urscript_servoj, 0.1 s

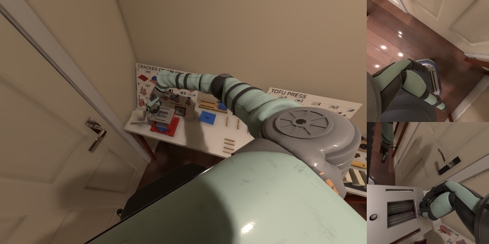R joints 59 32 -66 58 124 -67 -49, 520 -97 995, 0 -2 -100, 3 100 -2, 19, tips 12 22 104, 18 54 105, 3 54 105. L joints -7 9 -22 32 92 -17 68, 161 205 617, 53 -68 -51, 27 -43 86, 81, tips 13 10 103, 18 -89 104, 3 -90 105. Torso joints 444. Base. Head -29 57. Camera 55 -32 1562, 47 -26 -84, -48 -88 0
servoj([1.0359, 0.5636, -1.1604, 1.0109, 2.1617, -1.1628, -0.8572]) # right
rq_move(195) # right
set_thumb([0.012, 0.022, 0.104]) # right
set_index([0.018, 0.054, 0.105]) # right
set_middle([0.003, 0.054, 0.105]) # right
servoj([-0.1226, 0.1583, -0.3921, 0.5512, 1.6094, -0.3007, 1.1829]) # left
rq_move(0) # left
set_thumb([0.013, 0.010, 0.103]) # left
set_index([0.018, -0.089, 0.104]) # left
set_middle([0.003, -0.090, 0.105]) # left
set_torso([0.444])
set_base([0.000, 0.000, 0.0000])
set_head([-0.4986, 0.9989])

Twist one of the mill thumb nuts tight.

servoj([1.0714, 0.6972, -1.3507, 1.2823, 1.8163, -0.7483, -0.2803]) # right
rq_move(244) # right
set_thumb([0.014, 0.033, 0.101]) # right
set_index([0.017, 0.047, 0.103]) # right
set_middle([0.004, 0.049, 0.103]) # right
servoj([-0.1241, 0.1620, -0.4004, 0.5579, 1.6001, -0.2993, 1.2006]) # left
set_base([0.000, 0.000, -0.0002])
